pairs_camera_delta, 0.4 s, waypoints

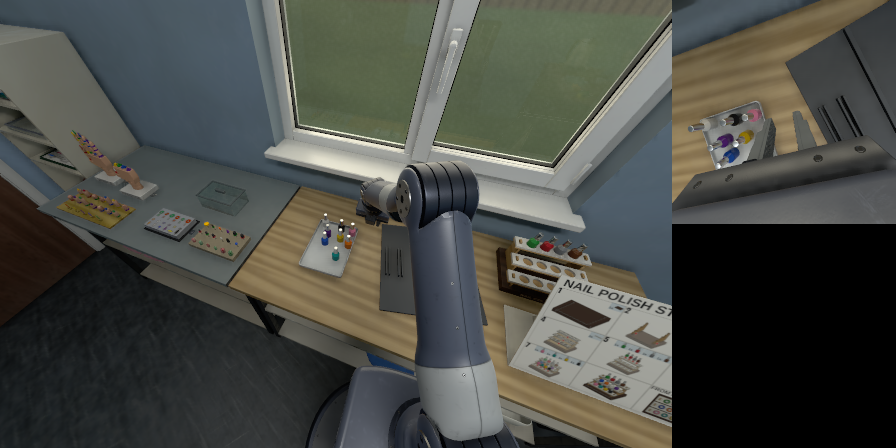R 137 -8 899, 12 37 92, 93 27 -23, 28. Base. Camera 810, 0 -66 -75

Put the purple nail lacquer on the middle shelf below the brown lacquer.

position x=-143 y=-2 z=+34 rotation rx=-0.1 ry=+0.1 rz=+0.0
